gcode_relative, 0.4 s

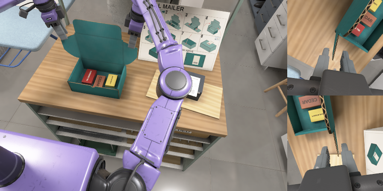R 628 -137 225, 0 18 -98, 100 3 0, 27. L 606 163 225, 7 -16 -98, -92 -39 0, 26. Camera 13 -270 749, 56 6 -83, 18 -98 6

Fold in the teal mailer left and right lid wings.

T1 G91 G1 X-1.2 Y6.7 Z-38.8 A0.0 B0.0 C-0.9 S9.7
T2 G91 G1 X2.5 Y-6.0 Z-39.1 A0.0 B0.0 C0.0 S9.1
